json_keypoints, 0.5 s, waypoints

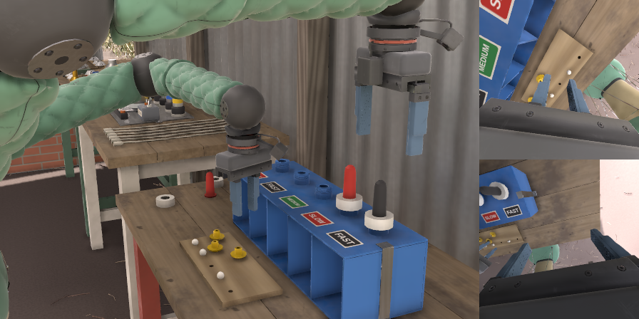R 721 -439 400, 0 0 -100, 0 -100 0, 110. L 646 -76 172, 0 0 -100, -95 -33 0, 32. Base. Camera 237 -1101 611, 35 89 -29, 93 -37 -2
{"right": {"points": [720.9, -439.3, 519.5, 720.7, -374.1, 399.7, 720.7, -504.1, 399.4]}, "left": {"points": [646.5, -75.9, 292.4, 622.1, -84.4, 172.5, 670.8, -67.6, 172.4]}, "base": [0.0, 0.0, 0.000]}

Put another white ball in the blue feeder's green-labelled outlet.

{"right": {"points": [721.4, -439.3, 519.2, 721.1, -374.1, 399.3, 721.2, -504.1, 399.1]}, "left": {"points": [594.5, -58.4, 178.2, 579.7, -79.1, 58.1, 609.5, -37.1, 58.2]}, "base": [0.1, 0.0, 0.000]}
